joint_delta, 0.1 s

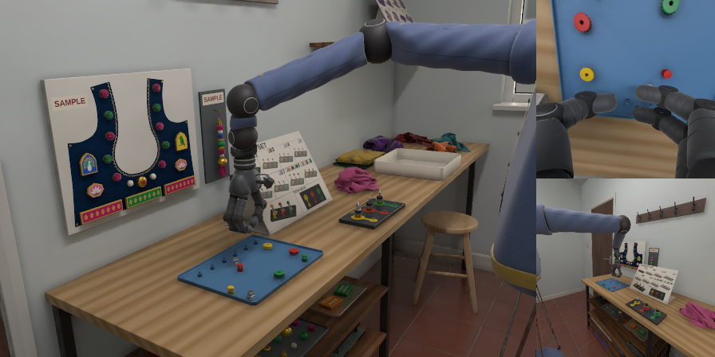R joints 98 17 -113 85 -70 9 62, 838 -25 95, -1 0 -100, -11 99 0, 21, tips 0 -23 159, 15 21 160, -15 21 160. Torso joints 731. Camera 3 915 581, 61 -75 -26, -78 -62 -4

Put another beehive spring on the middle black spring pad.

R484463500463508495499500t500500500i500500500m500500500 T499
